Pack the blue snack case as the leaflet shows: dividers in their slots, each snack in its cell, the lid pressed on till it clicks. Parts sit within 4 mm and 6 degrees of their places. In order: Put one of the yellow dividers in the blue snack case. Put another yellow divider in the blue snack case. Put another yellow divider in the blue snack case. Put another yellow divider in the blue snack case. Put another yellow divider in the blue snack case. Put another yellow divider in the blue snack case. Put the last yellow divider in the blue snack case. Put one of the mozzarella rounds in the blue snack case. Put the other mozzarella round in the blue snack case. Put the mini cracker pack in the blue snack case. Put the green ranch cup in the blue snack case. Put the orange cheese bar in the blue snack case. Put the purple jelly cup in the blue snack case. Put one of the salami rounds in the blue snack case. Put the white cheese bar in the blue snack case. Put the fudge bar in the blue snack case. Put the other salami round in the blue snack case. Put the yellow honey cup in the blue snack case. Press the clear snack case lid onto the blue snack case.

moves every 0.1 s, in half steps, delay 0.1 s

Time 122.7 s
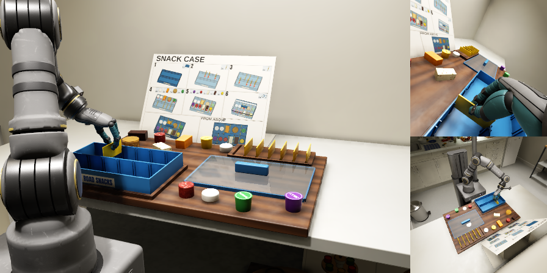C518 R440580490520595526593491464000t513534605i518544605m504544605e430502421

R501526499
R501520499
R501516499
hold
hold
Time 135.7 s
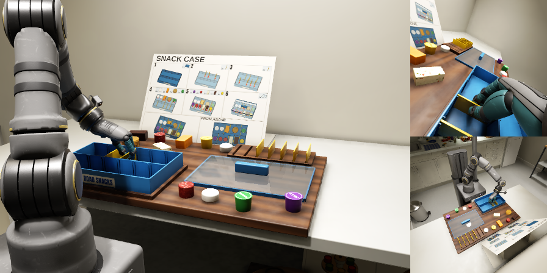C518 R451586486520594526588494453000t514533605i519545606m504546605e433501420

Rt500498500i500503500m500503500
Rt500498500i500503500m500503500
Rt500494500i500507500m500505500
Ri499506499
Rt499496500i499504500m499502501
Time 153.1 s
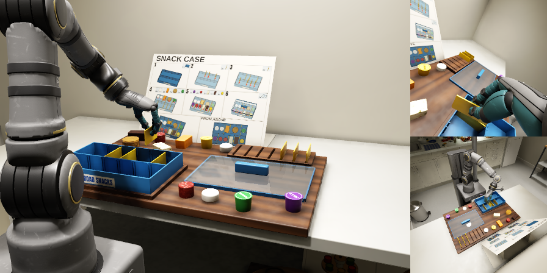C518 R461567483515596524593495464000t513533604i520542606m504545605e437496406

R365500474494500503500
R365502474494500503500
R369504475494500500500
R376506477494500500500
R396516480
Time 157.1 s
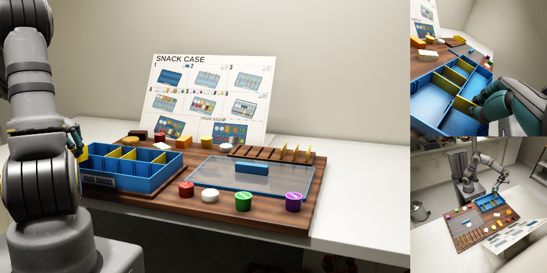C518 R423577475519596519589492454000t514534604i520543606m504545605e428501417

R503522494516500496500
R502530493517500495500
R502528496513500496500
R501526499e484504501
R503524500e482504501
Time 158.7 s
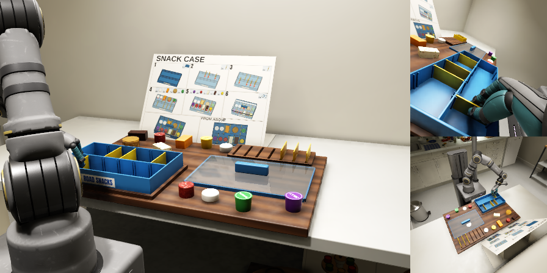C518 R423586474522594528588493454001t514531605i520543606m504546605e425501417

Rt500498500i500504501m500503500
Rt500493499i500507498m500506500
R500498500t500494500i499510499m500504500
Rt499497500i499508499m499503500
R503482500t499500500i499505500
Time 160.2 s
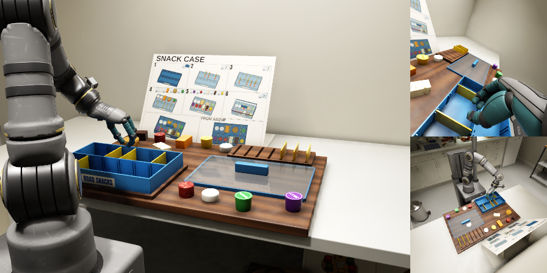C518 R458573480519594529590496456013t513526604i518553605m503552605e435497406

R641498524
R639498522501496501500
R641500524
R641500524501496501500
R641500524
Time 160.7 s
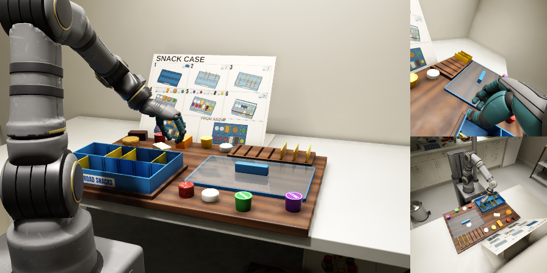C518 R484573485517594530591497458013t513526604i518553605m503552605e438497409

R639500525501496501500
R638500524
R639500525503496500500
R641500524503496500500
R641500524503496500500
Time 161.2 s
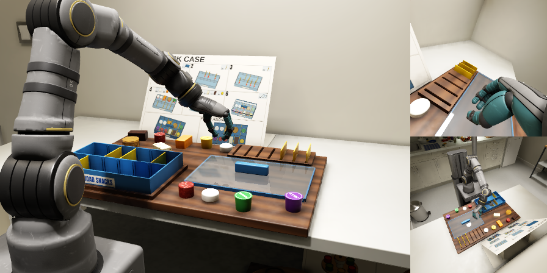C518 R516573490515594530592498460013t513526604i518553605m503552605e446502421

R641500524501496501500
R638502524501496501500
R634504525
R620514522503496500500
R600526518
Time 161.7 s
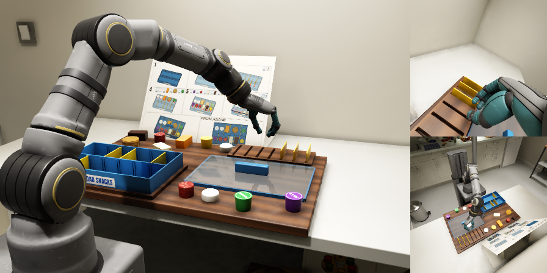C518 R544573495513594531593499462013t513526604i518553605m503552605e461513431

R570528513
R538520508
R515510505
hold
hold
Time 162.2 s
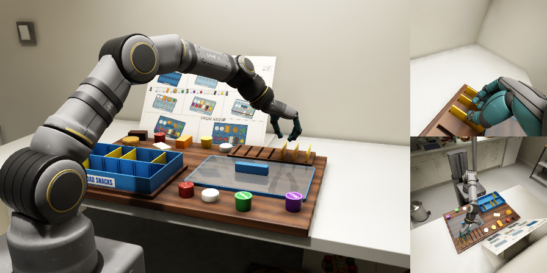C518 R553577496513594532593500463013t513526604i518553605m503552605e467519434

hold
hold
hold
hold
R497498500
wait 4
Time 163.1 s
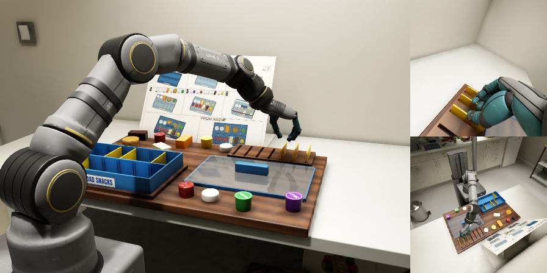C518 R552577497513594532593500463013t513526604i518553605m503552605e467519434

R500518500
R500538500t500502500i500498500m500498500
R500550500t500504500i500496500m500496500
R500550500i500496500
R500534500t500504500i500495500m500496500
Rt500504500i500495500m500496500
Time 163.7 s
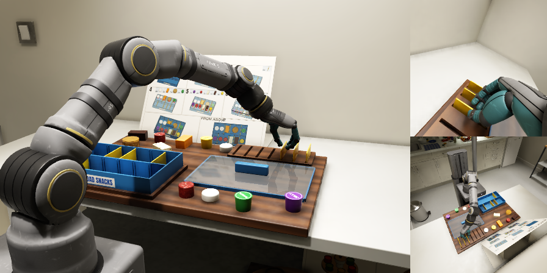C518 R552584497513594532593500463008t513529604i518550605m503549605e467521435

Ri500495500m500496500
Rt500504500i500495500m500496500
Rt500501500m500498500
Rt500505498i500497498m500499499
Rt501512495i499493496m500498498
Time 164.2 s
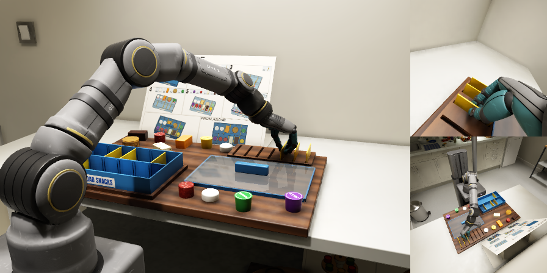C518 R552586497513594532593500463000t513531605i518544606m503544605e467521436

Rt502516493i499492495m501496497
hold
Rt502514495i499491496
R500484500t501513495i499490496m500495498
R500454500
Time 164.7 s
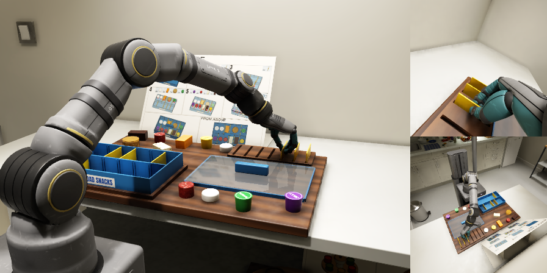C518 R552586497513594532593500463000t513534603i518544605m504545604e467521436

R489426497499498501500
R469408491
R441416481497500500500
R412436476496500498500
R389462470494500500500
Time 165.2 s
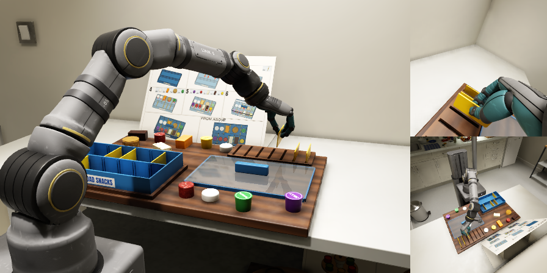C518 R546571495513594531593499464000t513534604i518544605m504544605e460512430

R375482467494500500500
R369494464
R368498462494500500500
R368500462
R368500465493500501500
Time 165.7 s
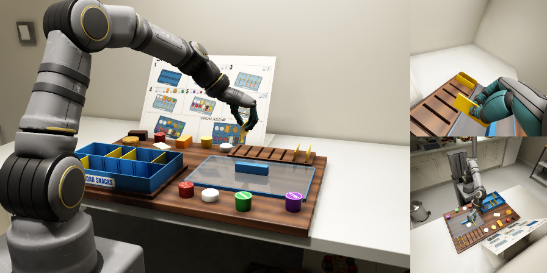C518 R520567488514595528593497464000t513534604i518544605m504544605e446501417

R368502465
R368500465493500501500
R367500464494500500500
R368500462494500500500
R367502464494500500500
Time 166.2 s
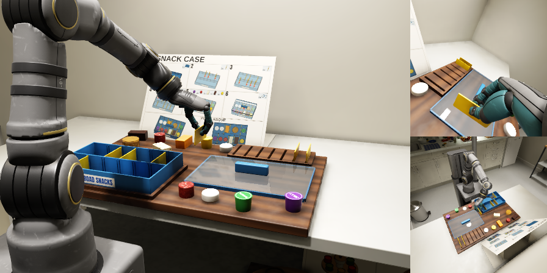C518 R492567480514596525593496464000t513534604i518544605m504544605e440496404

R368500465494500500500
R368500465494500500500
R369500464494502500500
R369502464493502501500
R374504465
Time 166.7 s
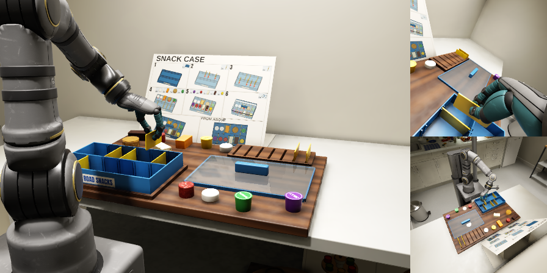C518 R464567473515596522593494464000t513534604i518544605m504544605e438495396

R386510470494500500500
R409522476
R438526484
R468518492
R489508497
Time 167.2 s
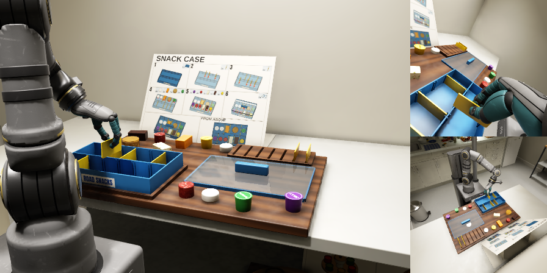C518 R445570467515597520593493464000t513534604i518544605m504544605e436495397

R499502499499500501500
hold
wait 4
R504500502
hold
hold
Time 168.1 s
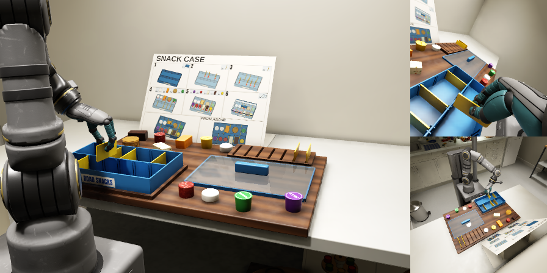C518 R444571467515597519593493465000t513534604i518544605m504544605e436495398

hold
R501506501499502499500
R500510503494502497500
R500514503
R500514503
R500512500
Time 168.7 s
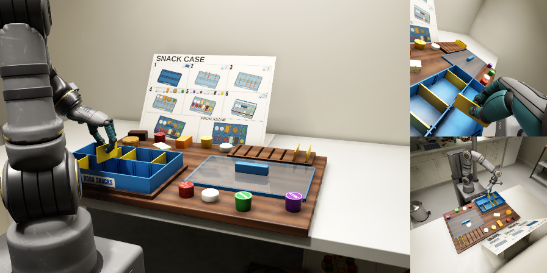C518 R443573467516597517593491464000t513534604i518544605m504544605e435496400

R500512500
R501510499
R503510500
R504510502
R503510503
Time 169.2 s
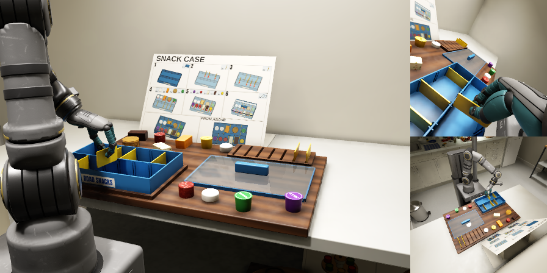C518 R443575467516597517593491464000t513534604i518544605m504544605e435496401

R501510501503500500500
R500510500504500499500
R501508499
hold
hold
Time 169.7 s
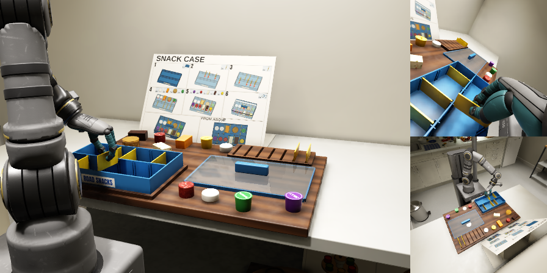C518 R443577467517597518593491464000t513534604i518544605m504544605e434496402

hold
R500510497507502496500
R499522496514502495500t502513495i499491497m500494497
R499528496514502495500
R500528497511500495500
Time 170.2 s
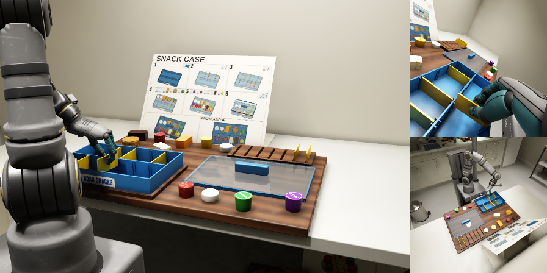C518 R443580467520595524592490462000t513534604i517544605m503544605e434496403

R501526499506500497500
R501524499
R500520500
R501514501
R503510500
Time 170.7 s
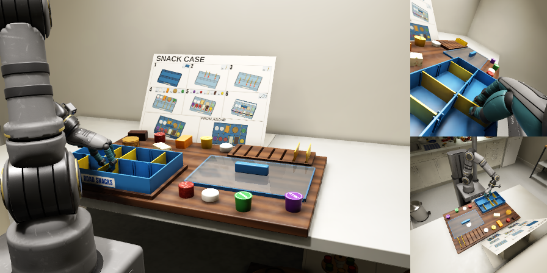C518 R443585467521594526592490462000t513534604i517544605m503544605e433497405

R503504500
hold
hold
Rt501507498i500495498m500497499
R501498501t500499500i500499500m500499500
Ri500501500m500501500
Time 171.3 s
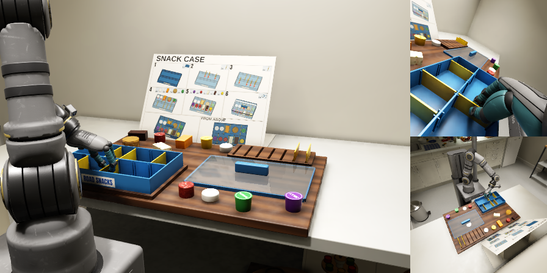C518 R443585467521594526592490462000t513533604i517544605m503544605e433497405

Rt500499500i500502500m500502500
Rt500499500i500503500m500503500
Rt500498500i500503500m500503500
R501500499t500494500i500506500m500506500
Rt500496500
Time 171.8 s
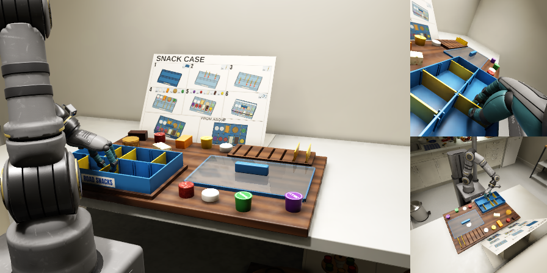C518 R443585467521594526592490462006t513530604i517548605m503548605e433497405

hold
R503484500i501502500
R504454502m501501500
R525434506501500501500
R558430514t500499500
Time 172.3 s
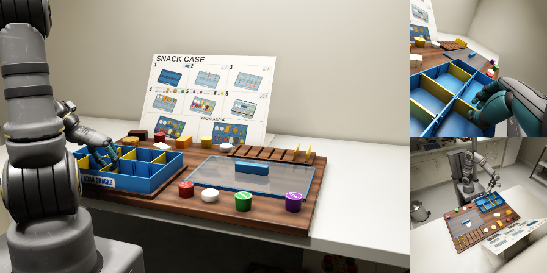C518 R444580467521594526592491462012t513527604i518552605m504552605e434496402

R594446521501500501500
R617468527501500501500
R629484529501500501500
R635494529503498503500
R636498531
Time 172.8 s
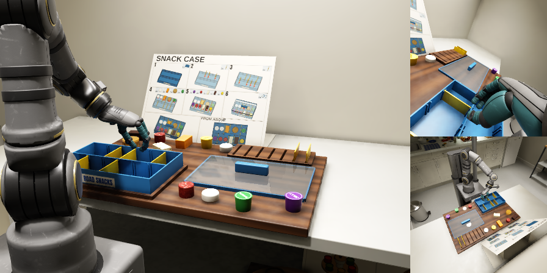C518 R466573472519594527592493462013t513526604i518552605m504552605e438495397

R639500531503498503500
R639500531
R639500531
R638500532503500500500
R638500532504500502500
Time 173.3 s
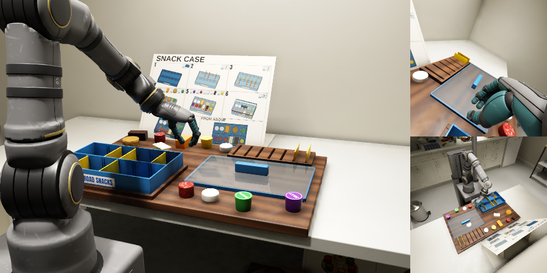C518 R495573478517595528593495463013t513526604i518552605m504552605e441496405

R638500532
R639502531503498503500
R639502531
R639502534504498502500
R638500532
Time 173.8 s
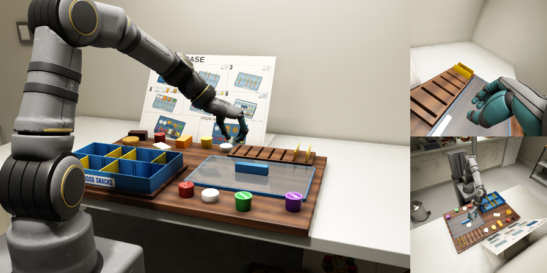C518 R521573484515595529593497463013t513526604i518552605m504552605e446500416

R638500532504498502500
R635502532
R632506532
R619516530504500502500
R600528524
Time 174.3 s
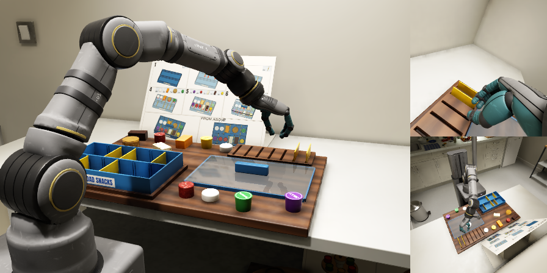C518 R549573491513594531593499463013t513526604i518552605m504552605e461511429

R569530517
R537522509
hold
R504504502
hold
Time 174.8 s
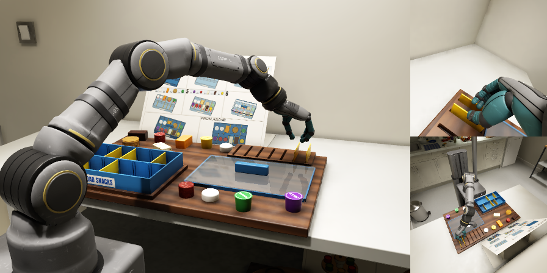C518 R560577494513594532593500463013t513526604i518552605m504552605e471522433

hold
R503512500
R503526500t500502500i500497500m500498500
R503540500t500504500i500495500m500495500
R501544499i500494500
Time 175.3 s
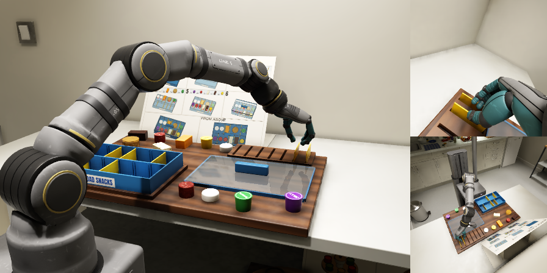C518 R560579494513594532593500463012t513527604i518551606m504552605e472523434

R500534500t500504500i500494500m500495500
R500518500t500504500i500494500m500495500
Rm500495500
Rt500504500i500496499m500495500
Rt500503499i499495498m500500499
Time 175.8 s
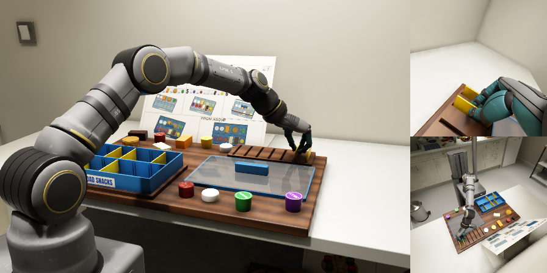C518 R560585494513594532593500463000t513531604i518544606m504544605e472524435

Rt501509496i499493497m500499498
Rt502515493i499490495m500497497
Rt502515494i499490496
Ri498489495
hold
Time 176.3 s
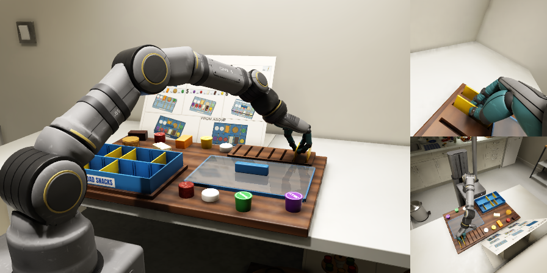C518 R560585494513594532593500463000t513533604i518543605m504544604e472524435

hold
hold
R499500499
hold
hold
hold
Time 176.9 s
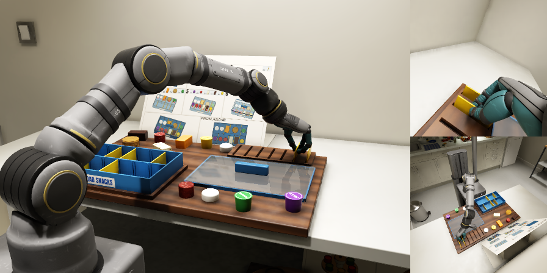C518 R560585494513594532593500463000t512533604i515543605m504544604e472524435

R500470497
R496440496499498501500
R478414491
R454414486497500500500
R423430479496500498500
